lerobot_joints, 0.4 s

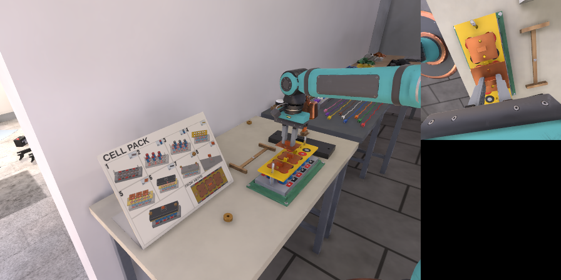R joints 10 -9 109 1 80 73, 559 -82 159, 0 2 -100, 99 12 0, 23. Base. Camera 93 638 605, 71 -53 -46, -62 -78 -5
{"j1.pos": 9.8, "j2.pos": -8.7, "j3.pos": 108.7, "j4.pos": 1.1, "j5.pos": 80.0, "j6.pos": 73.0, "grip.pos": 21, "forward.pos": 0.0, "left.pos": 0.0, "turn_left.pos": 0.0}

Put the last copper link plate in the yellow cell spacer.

{"j1.pos": 18.7, "j2.pos": -5.8, "j3.pos": 109.1, "j4.pos": 0.7, "j5.pos": 76.6, "j6.pos": 62.8, "grip.pos": 0, "forward.pos": 0.2, "left.pos": -0.3, "turn_left.pos": 0.0}
